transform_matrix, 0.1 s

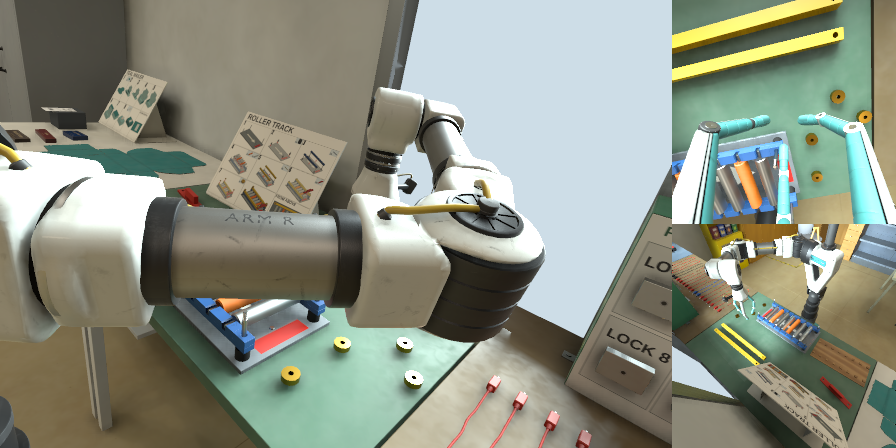R 579 -115 102, -2 1 -100, -55 -83 0, 49, tips 0 -31 200, 27 16 200, -27 15 199. Base. Camera 118 -540 453, 62 68 -38, 77 -62 16
matrix: 0.834 -0.551 -0.018 0.579 -0.551 -0.835 0.007 -0.115 -0.019 0.005 -1.000 0.102; gripper: 0.049; thumb: 0.000 -0.031 0.200; index: 0.027 0.016 0.200; middle: -0.027 0.015 0.199
base: 0.000 0.000 0.000

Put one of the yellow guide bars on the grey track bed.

matrix: 0.644 -0.765 0.000 0.615 -0.765 -0.644 0.007 -0.086 -0.006 -0.005 -1.000 0.095; middle: -0.027 0.016 0.200
